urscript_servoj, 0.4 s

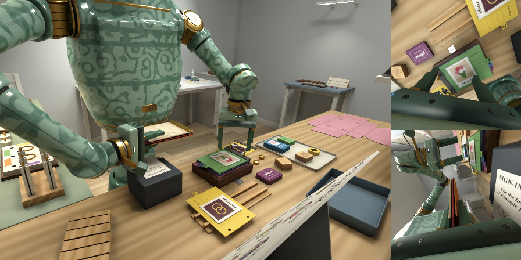R joints 80 42 -132 98 -138 -61 -48, 317 -63 957, -22 98 -3, 0 -4 -100, 12. L joints 41 26 -48 105 99 -139 61, 422 151 910, -1 0 -100, -70 -71 0, 80. Torso joints 390. Base. Camera 834 -365 1212, -71 60 -36, 64 77 3
servoj([1.3927, 0.7292, -2.3103, 1.7167, -2.4171, -1.0700, -0.8441]) # right
rq_move(227) # right
servoj([0.7124, 0.4558, -0.8329, 1.8269, 1.7276, -2.4332, 1.0712]) # left
rq_move(70) # left
set_torso([0.390])
set_base([0.000, 0.000, 0.0000])

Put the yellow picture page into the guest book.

servoj([1.3895, 0.7293, -2.3084, 1.7140, -2.4144, -1.0769, -0.8423]) # right
rq_move(255) # right
servoj([0.8018, 0.1529, -0.8361, 1.4418, 1.4777, -2.3180, 0.4938]) # left
